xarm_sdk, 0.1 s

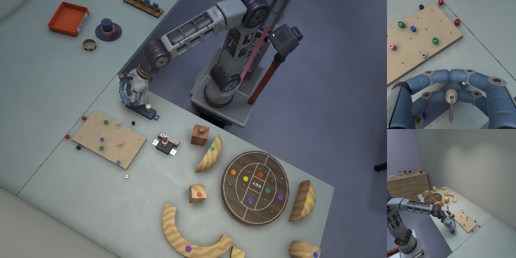R 722 -296 871, 45 -31 -84, -57 -82 0, 0, tips 18 -9 130, 18 4 130, -18 16 131, -18 -16 131. Base. Camera 1119 85 1781, -41 -8 -91, -45 89 12
arm.set_servo_cartesian([721.7, -296.2, 870.7, 179.9, -33.2, -34.8])
arm.set_gripper_position(0)
arm.move_thumb(18.4, -8.8, 130.2)
arm.move_index(18.4, 4.2, 130.2)
arm.move_middle(-18.4, 16.3, 130.9)
arm.move_ring(-18.4, -16.5, 130.6)
base.move(0.0, 0.0, 0.0)

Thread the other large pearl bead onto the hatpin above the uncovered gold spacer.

arm.set_servo_cartesian([722.0, -296.5, 868.5, 179.9, -33.3, -34.9])
arm.set_gripper_position(2)
arm.move_thumb(18.4, -7.4, 129.8)
arm.move_index(18.4, 2.0, 128.7)
arm.move_middle(-18.4, 12.6, 129.4)
arm.move_ring(-18.4, -13.5, 128.7)
